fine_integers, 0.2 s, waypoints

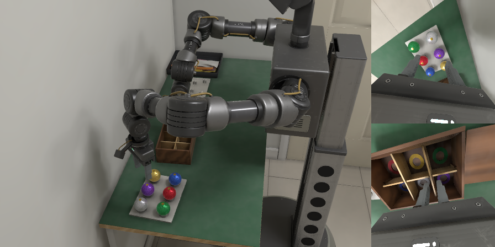R 478 12 76, 0 1 -100, 8 -100 -1, 19. L 529 384 176, 0 0 -100, 75 -67 0, 63. Base. Camera 140 1292 1120, 19 -77 -61, -98 -22 -4
47769,1213,7586,-31334,-1243,15,1863,52933,38424,17592,28638,12812,14,6306,0,0,0

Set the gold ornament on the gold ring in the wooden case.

47984,-688,11670,-31342,-1106,17,2700,52918,38408,17612,28640,12814,25,6306,-2,0,0
